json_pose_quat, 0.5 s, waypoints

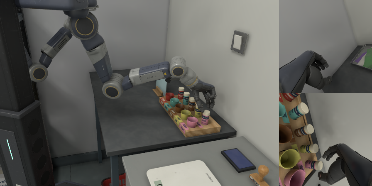R 207 -715 974, -28 -41 -87, 83 -56 0, 42, tips 15 18 124, 24 75 125, 7 75 125, -10 40 66, -21 39 60. L 567 -43 1111, 41 -21 -89, -91 -3 -41, 28, tips 15 -25 125, 21 -68 126, 4 -68 125, -12 -69 121, -27 -71 109. Base. Camera -696 -636 1451, 87 22 -44, 26 -97 3
{"right": {"position": [0.207, -0.715, 0.974], "rotation": [0.122, 0.854, 0.452, -0.228], "gripper": 0.042, "thumb": [0.015, 0.018, 0.124], "index": [0.024, 0.075, 0.125], "middle": [0.007, 0.075, 0.125], "ring": [-0.010, 0.040, 0.066], "little": [-0.021, 0.039, 0.060]}, "left": {"position": [0.567, -0.043, 1.111], "rotation": [0.072, -0.682, 0.692, -0.225], "gripper": 0.028, "thumb": [0.015, -0.025, 0.125], "index": [0.021, -0.068, 0.126], "middle": [0.004, -0.068, 0.125], "ring": [-0.012, -0.069, 0.121], "little": [-0.027, -0.071, 0.109]}, "base": [0.000, 0.000, 0.000]}

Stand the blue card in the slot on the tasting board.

{"right": {"position": [0.214, -0.711, 0.986], "rotation": [0.118, 0.857, 0.449, -0.223], "gripper": 0.041, "thumb": [0.015, 0.019, 0.124]}, "left": {"thumb": [0.015, -0.025, 0.124], "index": [0.021, -0.069, 0.126]}}
